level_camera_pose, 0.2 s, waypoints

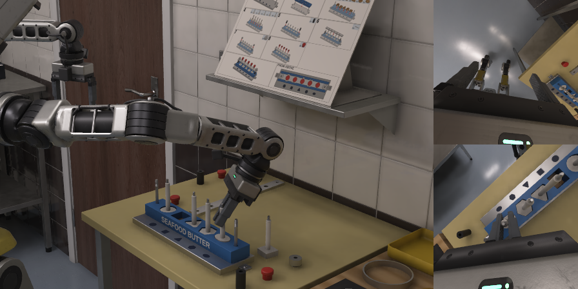R 9 662 1410, -51 86 -9, -18 0 98, 11. L -405 509 1856, 0 100 0, 91 0 -42, 110. Base. Camera 757, 0 32 95, 100 0 0
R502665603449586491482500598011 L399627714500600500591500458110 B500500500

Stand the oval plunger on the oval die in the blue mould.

R502667603449586491483501599020
